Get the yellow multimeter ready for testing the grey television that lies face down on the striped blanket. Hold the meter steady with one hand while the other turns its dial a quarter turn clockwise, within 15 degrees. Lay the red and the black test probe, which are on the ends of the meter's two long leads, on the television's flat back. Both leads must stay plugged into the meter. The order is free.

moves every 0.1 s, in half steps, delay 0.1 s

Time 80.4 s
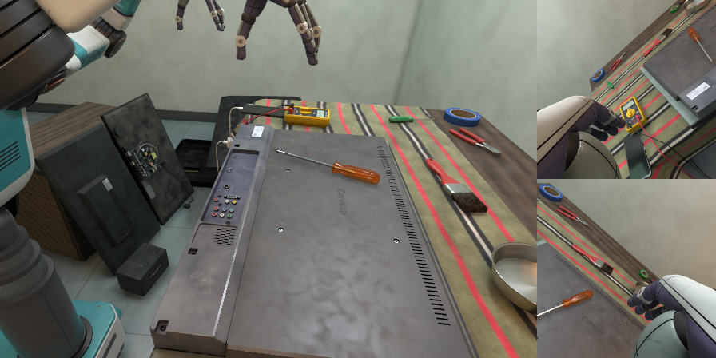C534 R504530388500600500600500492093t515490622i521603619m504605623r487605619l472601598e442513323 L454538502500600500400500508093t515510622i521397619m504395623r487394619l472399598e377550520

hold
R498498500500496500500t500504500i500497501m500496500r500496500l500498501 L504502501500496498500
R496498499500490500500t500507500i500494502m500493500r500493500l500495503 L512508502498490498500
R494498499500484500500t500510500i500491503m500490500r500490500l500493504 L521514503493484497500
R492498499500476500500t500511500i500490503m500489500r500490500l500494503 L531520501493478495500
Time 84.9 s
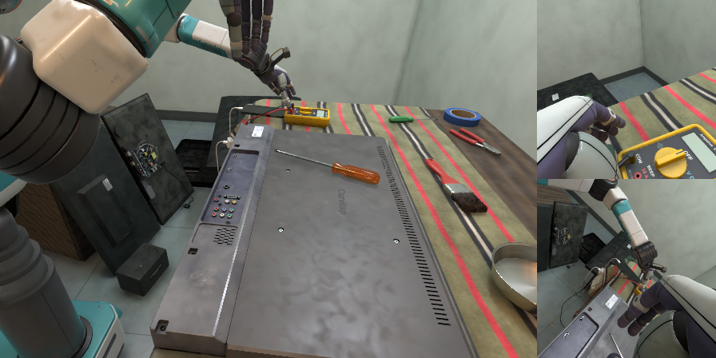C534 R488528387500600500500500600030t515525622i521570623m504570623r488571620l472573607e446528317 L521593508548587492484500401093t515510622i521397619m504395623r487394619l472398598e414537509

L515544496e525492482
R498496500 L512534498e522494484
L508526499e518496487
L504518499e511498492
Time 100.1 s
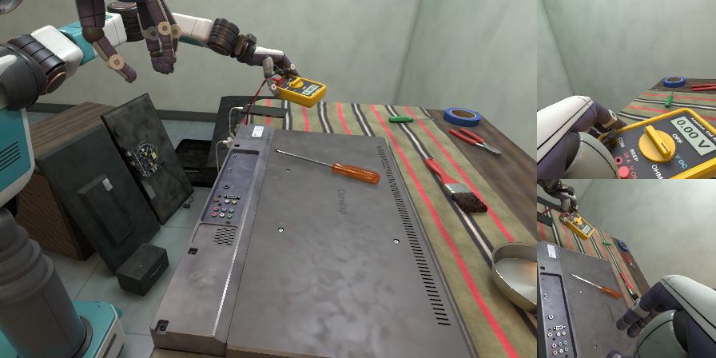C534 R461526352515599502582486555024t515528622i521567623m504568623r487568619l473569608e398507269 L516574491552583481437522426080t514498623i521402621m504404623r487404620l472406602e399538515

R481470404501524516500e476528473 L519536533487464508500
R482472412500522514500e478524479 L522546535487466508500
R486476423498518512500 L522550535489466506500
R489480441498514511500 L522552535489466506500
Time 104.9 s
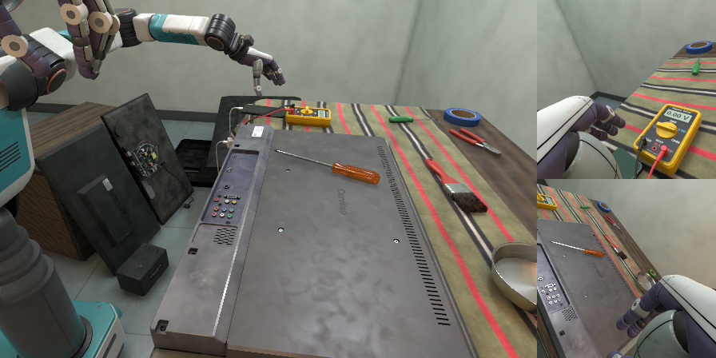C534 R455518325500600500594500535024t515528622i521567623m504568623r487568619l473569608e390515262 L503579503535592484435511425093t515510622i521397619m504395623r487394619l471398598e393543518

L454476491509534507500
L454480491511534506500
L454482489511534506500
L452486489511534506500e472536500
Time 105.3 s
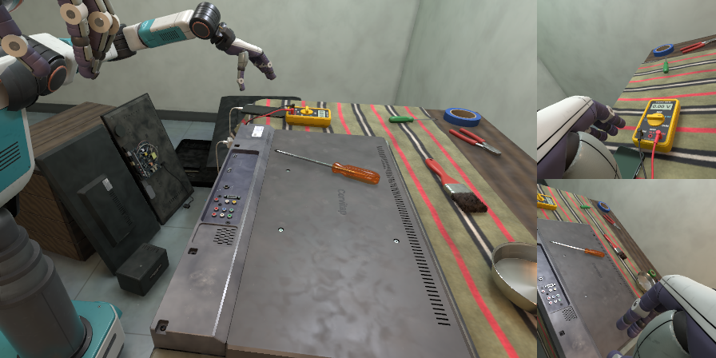C534 R455518325500600500594500535024t515528622i521567623m504568623r487568619l473569608e390515262 L493575500526595483418513445093t515510622i521397619m504395623r487394619l471398598e385554519

L452488491511534506500
L452488491511534508500
L452486489509534507500
L452486489509534507500
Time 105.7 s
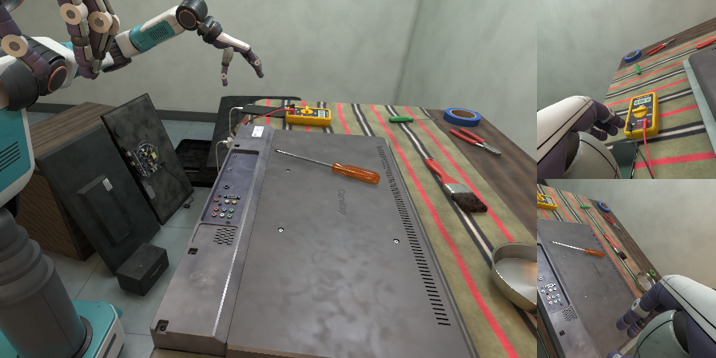C534 R455518325500600500594500535024t515528622i521567623m504568623r487568619l473569608e390515262 L482572498517597486406512469093t515510622i521397619m504395623r487394619l471398598e379562519

L452486489511534506500
L452488489511534506500
L452488489511534508500
L452488489509534509500
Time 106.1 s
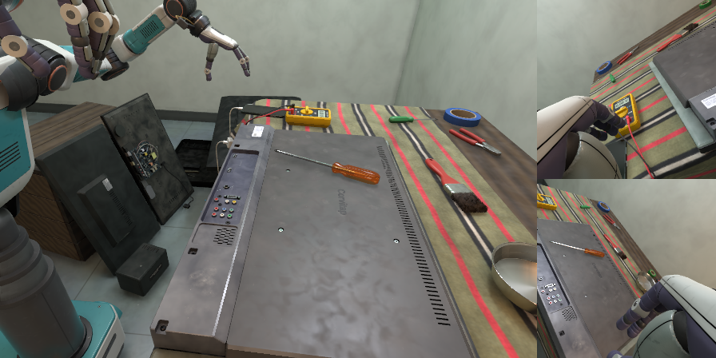C534 R455518325500600500594500535024t515528622i521567623m504568623r487568619l473569608e390515261 L471569496510599490401509495093t515510622i521397619m504395623r487394619l471398598e375568518

L453486487509534507500
L454488489509532507500
L456488491509530507500
L462490492509526505500
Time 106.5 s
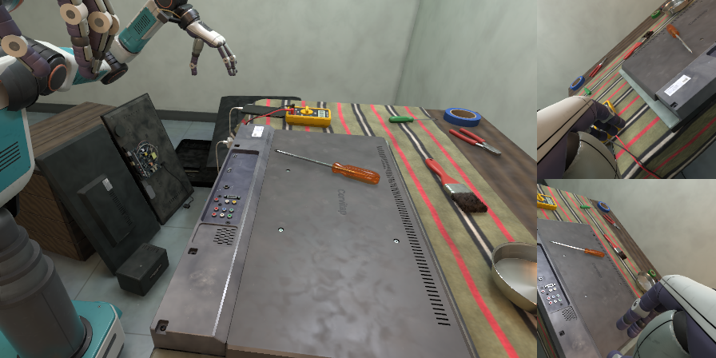C534 R455518325500600500594500535024t515528622i521567623m504568623r487568619l473569608e390515261 L461567494503600496402504521093t515510622i521397619m504395623r487394619l471398598e374570518

L472492492507520503500
L483496495503512504500
L492498499
hold
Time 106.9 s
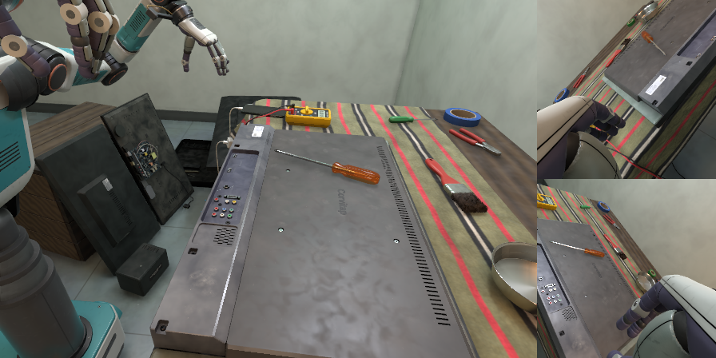C534 R455518325500600500594500535024t515528622i521567623m504568623r487568619l473569608e390515261 L455566492500600500406500534093t515510622i521397619m504395623r487394619l471398598e374571517

L500498500500500500500
hold
R500502500 L500502500
R502512500e522528499 L500514500e508518497
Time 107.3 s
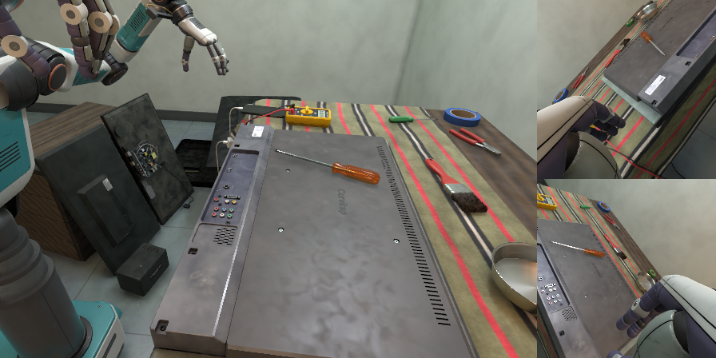C534 R455518325500600500594500535024t515528622i521567623m504568623r487568619l473569608e390515261 L455565492500600500406500534093t515510622i521397619m504395623r487394619l471398598e374571517

R502528500e542556497 L502528500500500502500e517542495
R506544499500500502500e544570497 L504542499e521558493
R504550499500500502500e540572498 L502548500e519566491
R500546502e536568498 L500548500e517564491
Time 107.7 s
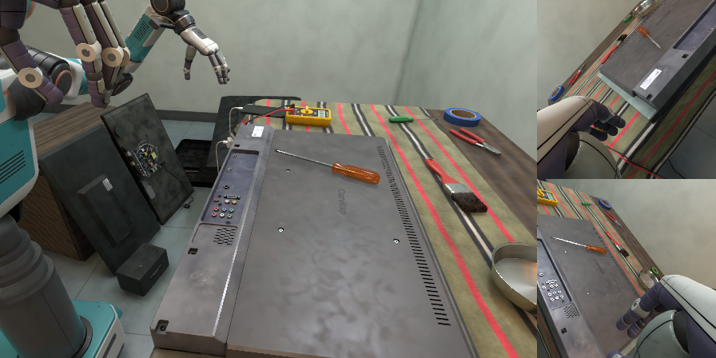C534 R456526325499600500594501535024t515528622i521567623m504568623r487568619l473569608e397525261 L456573492499600500406499534093t515510622i521397619m504395623r487394619l471398598e377579516

R500540500e530558499 L500542500e515556494
R498538500e528554500 L498538500e515552496
R498542500e531558501 L498540500e517554495
R500544500e531560501 L500542500e517558493
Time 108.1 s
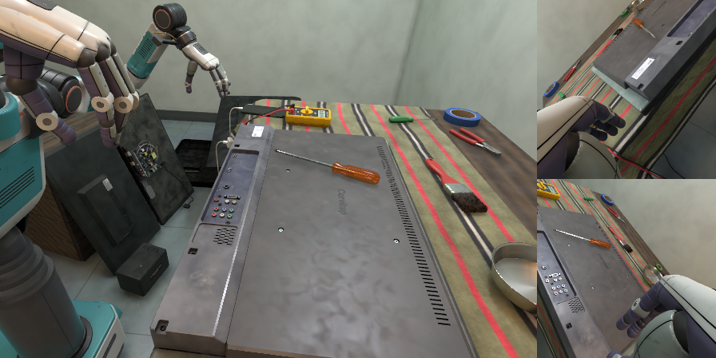C534 R456536325499600500594501535024t515528622i521567623m504568623r487568619l473569608e404539260 L456583492499600500406500534093t515510622i521397619m504395623r487394619l471398598e380593515

R500540500e531554501 L500540500e517554495
R498540500e531554501 L498540500e517554495
R498540500e533556503 L498542500e517556495
R498540500e535556505 L498540500e519556495
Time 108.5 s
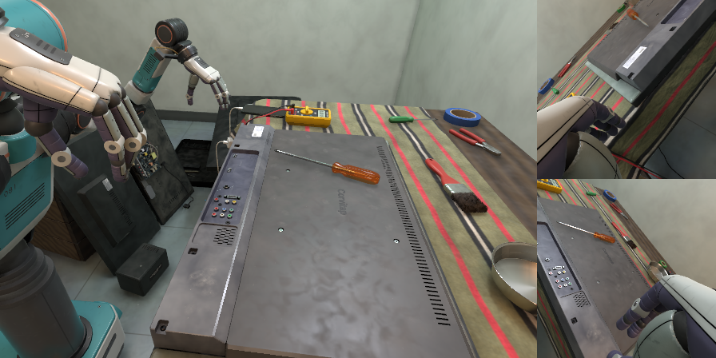C534 R456545325499600500594501535024t515528622i521567623m504568623r487568619l473569608e410552261 L456593492499600500406500534093t515510622i521397619m504395623r487394619l471398598e384605513

R496532501e538552508 L498532500e522550497
R494520501500500498500e536540510 L498520500e520538499
R494504501e526522508 L496506501e514520498
Re513506506
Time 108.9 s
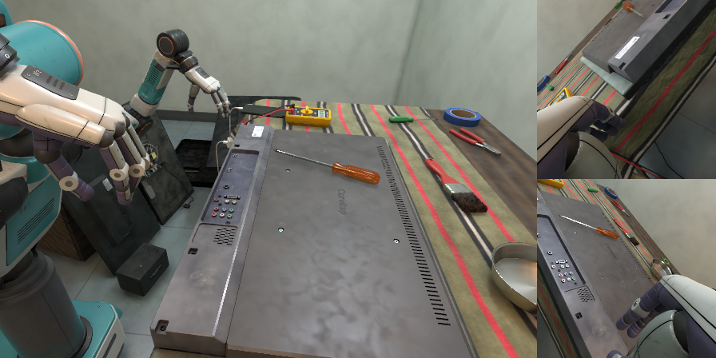C534 R456551325500600500594500535024t515528622i521567623m504568623r487568619l473569608e418563262 L455599493500600500406500534093t515510622i521397619m504395623r487394619l471398598e388616513

hold
L502502500500500500500
hold
R498500500 L500502498t500498500i500501501m500501500r500503500l500501501
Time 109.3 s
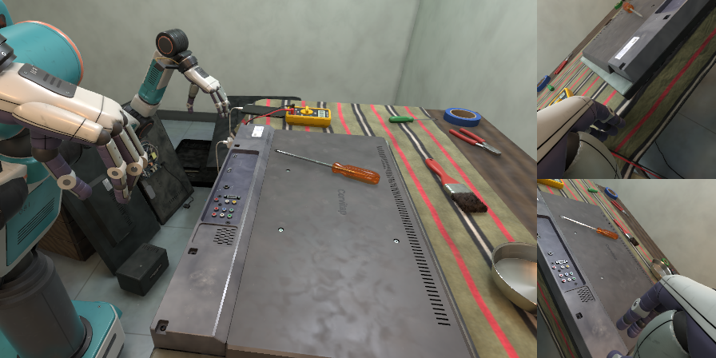C534 R456551325500600500594500535024t515528622i521567623m504568623r487568619l473569608e420564263 L455598493500600500406500534093t515510622i521397619m504395623r487394619l471398598e389617512

L499518496502500500500t500495500i500504502m500505500r500506500l500503502e483508497
L499538494504500499500t500491500i500507502m500508500r500509500l501506503e467516493
L501560492506500497500t500490500i500509503m500511500r500510500l501507504e448522490
L502582488508498497500t500489500i500509502m500511500r500511500l501508504e442536481
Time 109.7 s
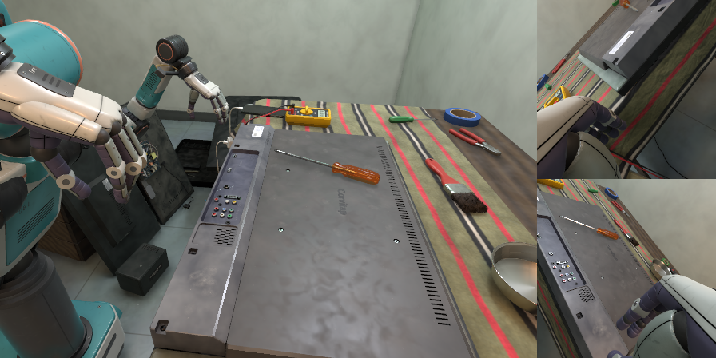C534 R455551325500600500594500535024t515528622i521567623m504568623r487568619l473569608e419564263 L455604492500600502406500534087t515503622i521402621m504401623r487402619l472402601e385619512

L500596486510498496500t500489500i500507502m500511500r500511500l500507503
L499602484512500496500t500489500i500508501m500511500r500511500l500508503
L501606484512500498500t500491500i500509501m500511500r500511500l500508503
L501606484512498498500t500493500i500510500m500511500r500511500l500510503
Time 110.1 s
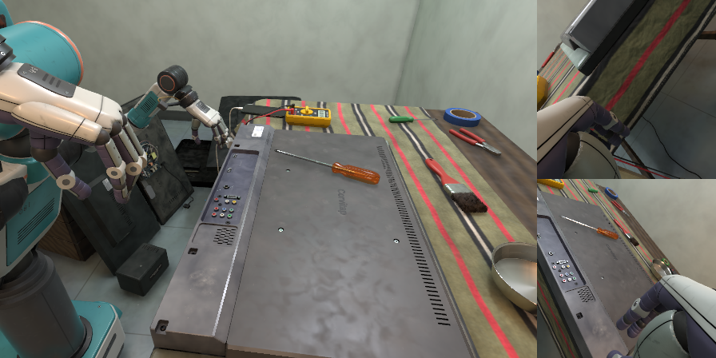C534 R455551325500600500594500535024t515528622i521567623m504568623r487568619l473569608e420564263 L456626489503599510406499533062t515490622i521412623m504415623r487415619l472412605e373629505

L501606484512498496500t500495500i500511500m500511500r500510500l500510502
L501606484512498496500t500495500i500511500m500505500r500505500l500505501
L505604483515498496500t500494500i500505500m500504500r500504500l500504501
L508600485519498493500t500493500i500504500m500502500l500504501
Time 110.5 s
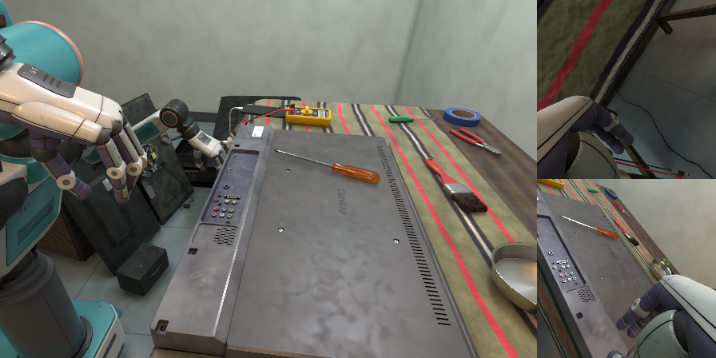C534 R455551325500600500594500535024t515528622i521567623m504568623r487568619l473569608e420564263 L456650485504598519405498531043t515483622i521425623m504426623r487426619l472422607e362639495

L510596486525498492500t500494498i500505499m500504499
L512594488531496491500t500503500i500501500m500501500l501500500
L517592489533496491500t499502500i500501500l501500500e482540438
L517590489535496490500t499499501i500499501
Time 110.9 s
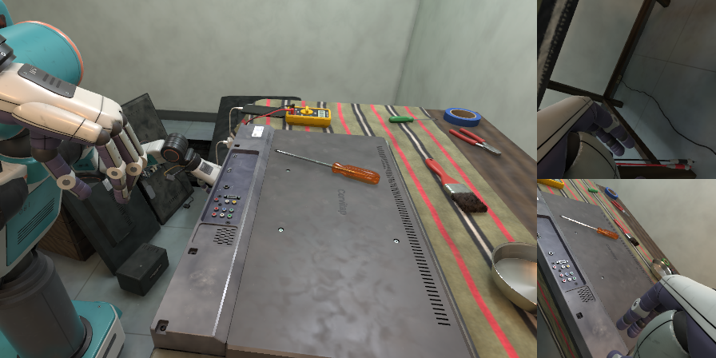C534 R455551325500600500594500535024t515528622i521567623m504568623r487568619l473569608e420564263 L459671483509592539404497529036t515480622i521429623m504429623r487428619l472425608e355645485

L519590489537496490500t501484496i500507499m500504499l500501500
L519592489537496490500t500499500i500499500m500499500
L517592489537496488500t500501500i500499500m500499500
L517592491537496488500
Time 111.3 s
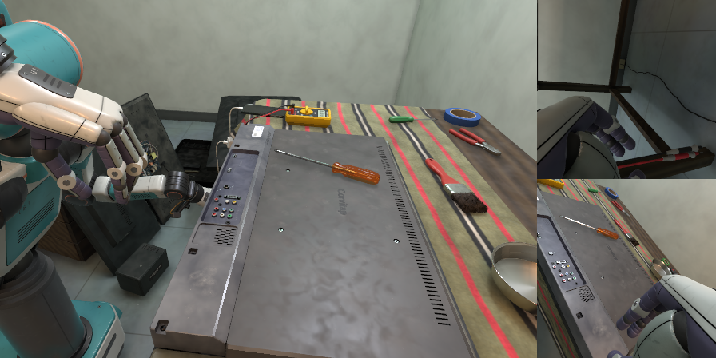C534 R455551325500600500594500535024t515528622i521567623m504568623r487568619l473569608e419564263 L463691481513577563403497525028t515473621i521430623m504429623r487428619l473426608e353655468

L519592491537496490500t500502501e514532423
R500500500 L519592491537494492500e527524451
L522586497537496490500e537522466
L525578502537496490500e549522478
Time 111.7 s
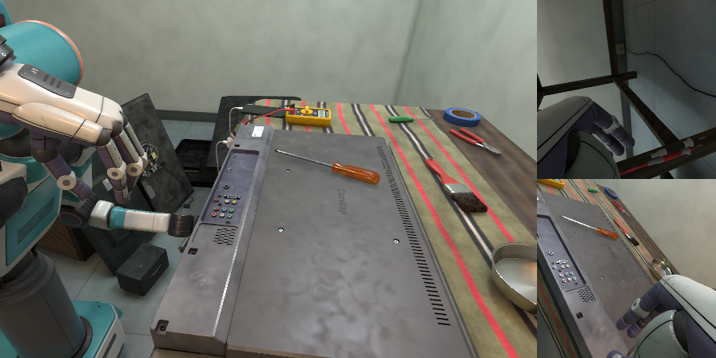C534 R455551325500600500594500535024t515528622i521567623m504568623r487568619l473569608e419564263 L467711480516555582402497521034t515477622i521428623m504428623r487428619l473426608e356662451

L530570507537496490500e565518502
L534562513537496490500e578514522
L533552519533496491500e584512517
L532544521529498493500e583510501
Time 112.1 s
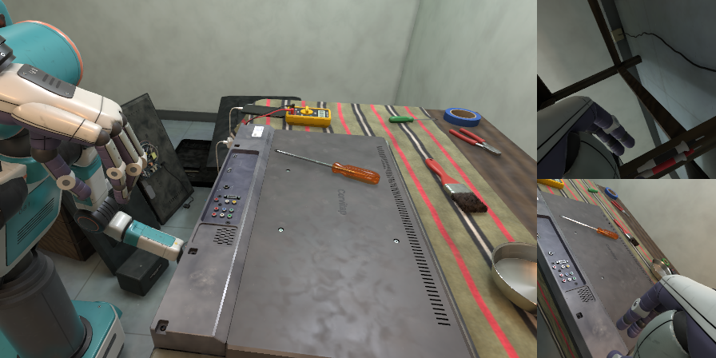C534 R455551325500600500594500535024t515528622i521567623m504568623r487568619l473569608e420564263 L474725482516529594402499517034t515477622i521428623m504428623r487428619l473426608e370667451

L525534518523498494500
L518524511517498495500
L509512507510500498500
L502504502502500500500
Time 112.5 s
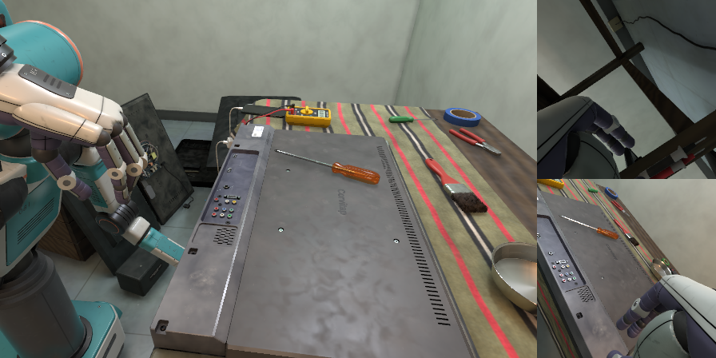C534 R456551325500600500594500535024t515528622i521567623m504568623r487568619l473569608e419564263 L480731485516512598401501516034t515477622i521428623m504428623r487428619l473426608e387668450

hold
hold
L502504510
L503508520
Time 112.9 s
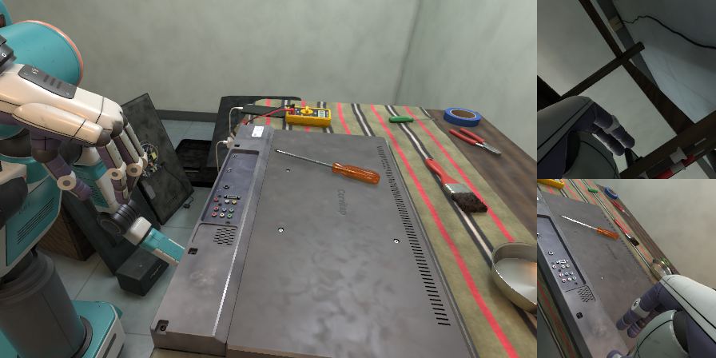C534 R455551325500600500594500535024t515528622i521567623m504568623r487568619l473569608e419564263 L480732486516512598401501516034t515477622i521428623m504428623r487428619l473426608e388668450

L506510527
L509512533
L510512537
L508512535
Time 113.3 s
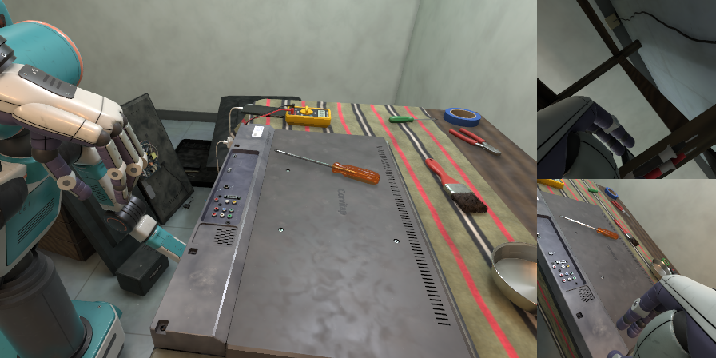C534 R455551325500600500594500535024t515528622i521567623m504568623r487568619l473569608e419564263 L481734492516512598401500516034t515477622i521428623m504428623r487428619l473426608e392667452

L507508529
L504504524
L503502518
L502502512
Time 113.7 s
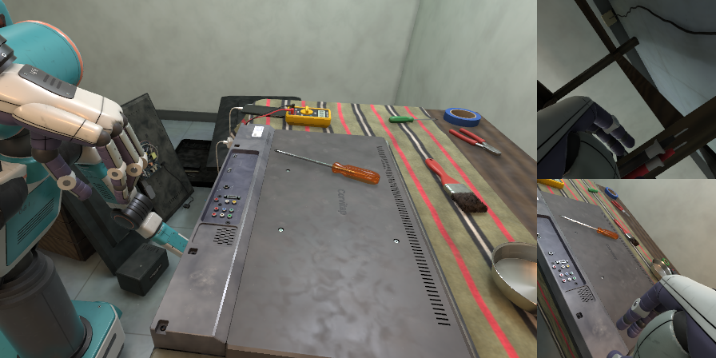C534 R455551325500600500594500535024t515528622i521567623m504568623r487568619l473569608e419564263 L483736498516512598401501516034t515477622i521428623m504428623r487428619l473426608e396666454

hold
hold
hold
Lt500496500i500505500m500503500r500503500l500506500
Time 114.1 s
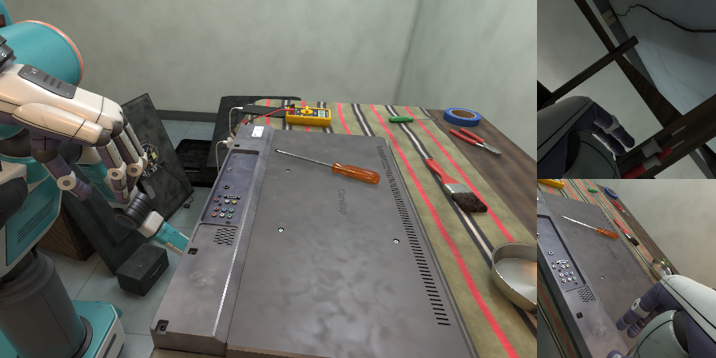C534 R455551325500600500594500535024t515528622i521567623m504568623r487568619l473569608e419564263 L483736499516512598401500516034t515477622i521428623m504428623r487428619l473426608e397666455

Lt500494500i500507500m500505500r500505500l500507500
Li500507500l500507500
Lt500495500i500507499m500505500r500505500l500505500
Lt500496500i500507499m500505500r500505500l500505500
